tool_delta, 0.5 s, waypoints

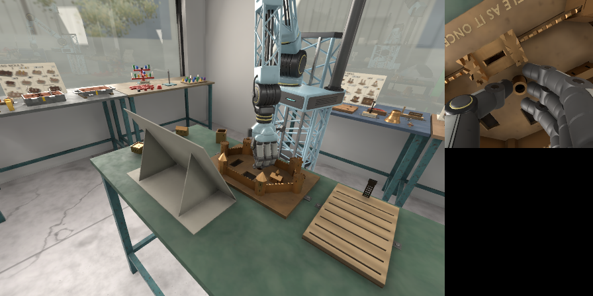R 174 440 718, 3 100 -7, 29 -7 -95, 19, tips 0 -20 176, 30 14 176, 0 22 178, -30 15 176. Base. Camera 483, 1 47 88, 100 -3 0

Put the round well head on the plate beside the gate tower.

R500499505500500500485t500505498i500500500m500490497r500500500 B500500500
